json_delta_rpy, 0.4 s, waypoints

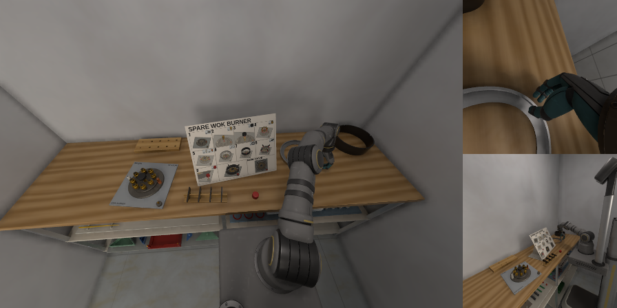R 476 -352 32, 24 19 -95, -76 -58 -31, 17, tips 12 25 104, 20 54 105, 5 54 106. Base. Camera 17 152 694, 65 -5 -76, -7 -100 0

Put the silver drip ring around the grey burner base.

{"arm": {"position": {"x": -0.3, "y": -0.1, "z": -17.3}, "rotation": {"roll": 0.0, "pitch": 0.0, "yaw": -0.5}, "grip": 0.22, "thumb": {"thumb_x": 0.1, "thumb_y": -0.2, "thumb_z": 0.0}, "index": {"index_x": 0.0, "index_y": -0.1, "index_z": 0.0}, "middle": {"middle_x": 0.0, "middle_y": 0.1, "middle_z": 0.0}}, "base": {"forward": 0.1, "left": -0.2, "turn_left": 0.0}}
